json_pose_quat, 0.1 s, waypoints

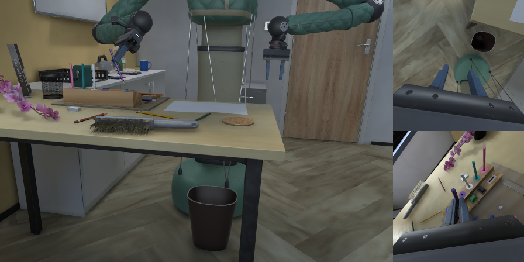R 690 -304 908, 68 -24 -69, -53 -81 -25, 6. L 383 291 842, 0 0 -100, 0 -100 0, 46. Base. Camera 1739 190 958, -95 -17 -27, -18 98 2
{"right": {"position": [0.690, -0.304, 0.908], "rotation": [0.005, -0.865, 0.311, -0.394], "gripper": 0.006}, "left": {"position": [0.383, 0.291, 0.842], "rotation": [0.002, 1.000, 0.001, -0.002], "gripper": 0.046}, "base": [0.000, 0.000, 0.000]}

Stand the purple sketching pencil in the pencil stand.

{"right": {"position": [0.743, -0.323, 0.910], "rotation": [-0.118, -0.845, 0.214, -0.475], "gripper": 0.000}, "left": {"rotation": [0.001, 1.000, 0.001, -0.001]}, "base": [0.000, 0.000, -0.001]}
